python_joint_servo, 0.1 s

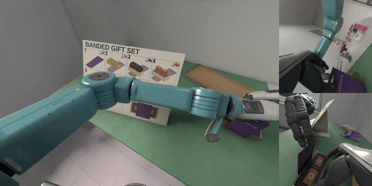R joints 78 62 -58 76 121 -89 -42, 501 -336 49, -41 21 -89, 46 89 0, 55, tips 16 -1 124, 15 94 126, 7 44 74. L joints 90 -7 -87 89 28 -24 27, 451 -305 118, 36 -60 -72, 11 79 -60, 42, tips 15 -18 124, 21 -75 126, 4 -75 126. Torso joints 166. Base. Camera 209 18 416, 65 15 -74, 22 -98 0
right.servo_j([1.368, 1.083, -1.015, 1.320, 2.108, -1.558, -0.732])
right.gripper.move(0.055)
right.move_thumb(0.016, -0.001, 0.124)
right.move_index(0.015, 0.094, 0.126)
right.move_middle(0.007, 0.044, 0.074)
left.servo_j([1.575, -0.122, -1.518, 1.546, 0.484, -0.423, 0.477])
left.gripper.move(0.042)
left.move_thumb(0.015, -0.018, 0.124)
left.move_index(0.021, -0.075, 0.126)
left.move_middle(0.004, -0.075, 0.126)
torso.move(0.166)
base.move(0.000, 0.000, 0.000)

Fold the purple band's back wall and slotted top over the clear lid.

right.servo_j([1.365, 1.082, -1.017, 1.318, 2.107, -1.555, -0.735])
right.gripper.move(0.054)
right.move_thumb(0.013, 0.000, 0.124)
right.move_index(0.015, 0.095, 0.126)
left.servo_j([1.578, -0.164, -1.536, 1.436, 0.482, -0.364, 0.448])
left.gripper.move(0.041)
left.move_thumb(0.015, -0.019, 0.124)
